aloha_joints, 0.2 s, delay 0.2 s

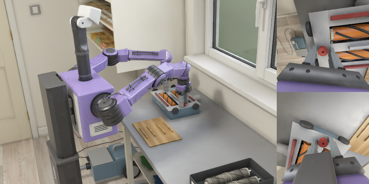R joints 110 -16 34 41 -2 -87 123, 611 27 80, 0 0 -100, -89 -46 0, 39. L joints 100 33 71 58 -45 -100 -151, 644 280 79, 0 0 -100, -42 -91 0, 38. Torso joints 672. Base. Camera -385 -1545 964, 38 84 -40, 90 -44 -6
[1.740, 0.580, 1.239, 1.015, -0.790, -1.739, -2.641, 0.40, 1.927, -0.275, 0.587, 0.709, -0.033, -1.522, 2.153, 0.41, 0.672, 0.000, 0.000, 0.000]

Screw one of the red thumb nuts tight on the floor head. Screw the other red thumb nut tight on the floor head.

[1.830, 0.548, 1.060, 1.014, -0.683, -1.656, -1.698, 0.40, 1.885, -0.216, 0.759, 0.718, -0.218, -1.563, 1.222, 0.41, 0.672, 0.000, 0.000, 0.000]
